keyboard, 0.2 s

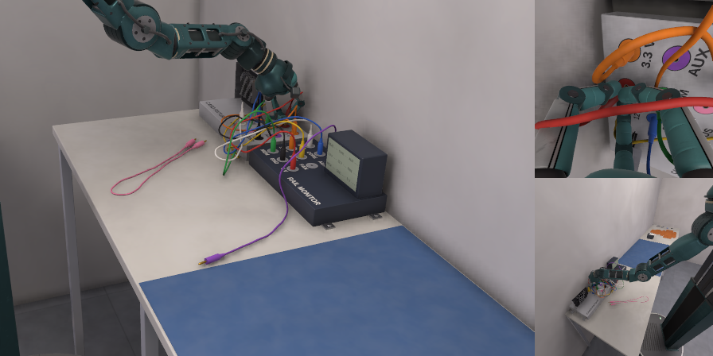R 80 620 1552, 26 94 23, -97 26 4, 1, tips 0 -13 152, 1 1 145, -11 6 152. Base. Camera 677, 3 45 89, 100 -6 0

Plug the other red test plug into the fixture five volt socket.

> a2 s2 x1
